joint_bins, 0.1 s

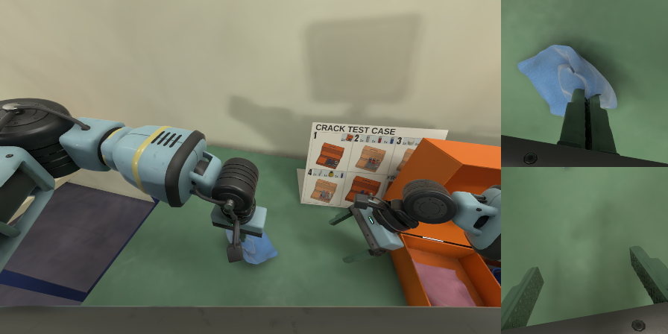R joints 88 77 -87 129 96 -59 -46, 340 -248 90, 0 47 -88, 100 2 1, 90. L joints 115 17 -104 119 -90 77 87, 334 25 122, 1 0 -100, 24 97 1, 2. Torso joints 475. Base. Head 0 44. Camera 148 0 549, 72 0 -70, 0 -100 0

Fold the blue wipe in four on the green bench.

128 128 128 128 128 128 128 209 128 131 128 131 127 128 141 3 128 128 128 128 128 128
